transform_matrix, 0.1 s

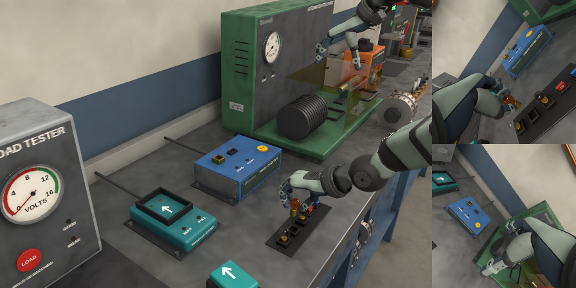R 539 -67 1253, 0 0 -100, 100 0 0, 81, tips 13 -10 103, 18 89 104, 3 90 105, -11 90 102. L 503 165 991, 28 1 -96, -96 0 -28, 20, tips 13 -22 105, 18 -54 105, 4 -55 105, -10 -49 102. Camera 226 784 1499, 56 -68 -48, -78 -63 -2
right matrix: 0.001 1.000 -0.002 0.539 1.000 -0.001 -0.002 -0.067 -0.002 -0.002 -1.000 1.253; gripper: 0.081; thumb: 0.013 -0.010 0.103; index: 0.018 0.089 0.104; middle: 0.003 0.090 0.105; ring: -0.011 0.090 0.102
left matrix: -0.001 -0.960 0.280 0.503 -1.000 0.004 0.010 0.165 -0.010 -0.280 -0.960 0.991; gripper: 0.020; thumb: 0.013 -0.022 0.105; index: 0.018 -0.054 0.105; middle: 0.004 -0.055 0.105; ring: -0.010 -0.049 0.102

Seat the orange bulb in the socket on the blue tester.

right matrix: 0.001 1.000 -0.001 0.539 1.000 -0.001 -0.001 -0.067 -0.001 -0.001 -1.000 1.253
left matrix: -0.001 -0.960 0.279 0.529 -1.000 0.004 0.009 0.160 -0.010 -0.279 -0.960 1.034; gripper: 0.005; thumb: 0.013 -0.026 0.104; index: 0.018 -0.052 0.105; middle: 0.004 -0.054 0.104
